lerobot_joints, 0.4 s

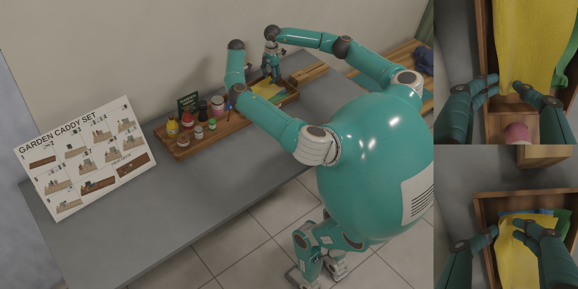R joints 104 33 -68 51 -94 94 40, 628 -97 869, -6 0 -100, -100 0 6, 22, tips 0 -20 145, 12 19 146, -12 19 147. L joints 106 33 -70 51 -91 93 -140, 631 94 873, -6 -1 -100, -100 1 6, 22, tips 0 20 145, 12 -19 146, -12 -19 147. Torso joints 416. Base. Camera -447 971 2074, 55 -39 -74, -58 -81 0
{"right_j1.pos": 104.3, "right_j2.pos": 32.7, "right_j3.pos": -67.5, "right_j4.pos": 51.2, "right_j5.pos": -93.8, "right_j6.pos": 94.1, "right_j7.pos": 40.2, "right_grip.pos": 18, "right_thumb_x.pos": 0.0, "right_thumb_y.pos": -20.1, "right_thumb_z.pos": 145.5, "right_index_x.pos": 11.5, "right_index_y.pos": 19.3, "right_index_z.pos": 146.3, "right_middle_x.pos": -11.5, "right_middle_y.pos": 19.1, "right_middle_z.pos": 146.6, "left_j1.pos": 105.8, "left_j2.pos": 32.9, "left_j3.pos": -70.2, "left_j4.pos": 50.7, "left_j5.pos": -91.3, "left_j6.pos": 92.6, "left_j7.pos": -140.5, "left_grip.pos": 18, "left_thumb_x.pos": 0.0, "left_thumb_y.pos": 20.1, "left_thumb_z.pos": 145.2, "left_index_x.pos": 11.5, "left_index_y.pos": -19.3, "left_index_z.pos": 146.5, "left_middle_x.pos": -11.5, "left_middle_y.pos": -19.1, "left_middle_z.pos": 146.8, "t1.pos": 415.7, "forward.pos": 0.0, "left.pos": 0.0, "turn_left.pos": 0.0}

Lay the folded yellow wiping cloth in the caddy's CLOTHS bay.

{"right_j1.pos": 105.7, "right_j2.pos": 33.1, "right_j3.pos": -67.3, "right_j4.pos": 51.0, "right_j5.pos": -94.5, "right_j6.pos": 93.4, "right_j7.pos": 39.9, "right_grip.pos": 18, "right_thumb_x.pos": 0.0, "right_thumb_y.pos": -19.9, "right_thumb_z.pos": 145.5, "right_index_x.pos": 11.5, "right_index_y.pos": 20.2, "right_index_z.pos": 146.6, "right_middle_x.pos": -11.5, "right_middle_y.pos": 19.8, "right_middle_z.pos": 146.9, "left_j1.pos": 107.5, "left_j2.pos": 32.8, "left_j3.pos": -70.2, "left_j4.pos": 49.5, "left_j5.pos": -91.9, "left_j6.pos": 92.3, "left_j7.pos": -140.7, "left_grip.pos": 18, "left_thumb_x.pos": 0.0, "left_thumb_y.pos": 20.2, "left_thumb_z.pos": 145.2, "left_index_x.pos": 11.5, "left_index_y.pos": -19.4, "left_index_z.pos": 146.4, "left_middle_x.pos": -11.5, "left_middle_y.pos": -18.7, "left_middle_z.pos": 146.7, "t1.pos": 415.8, "forward.pos": 0.0, "left.pos": 0.1, "turn_left.pos": 0.0}
